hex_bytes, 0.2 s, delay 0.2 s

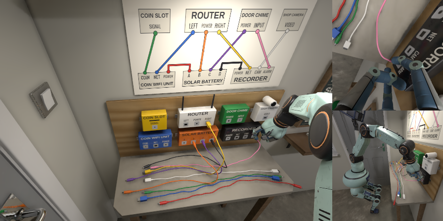R 473 538 539, -4 95 30, -13 -30 94, 28, tips 0 28 102, 16 9 146, -17 10 147. Base. Head -8 34. Camera 1428, 0 56 83, 100 0 0

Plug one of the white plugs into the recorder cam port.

7BB7757CC8457A19A5CCB800800800800800800800800800800800800800800
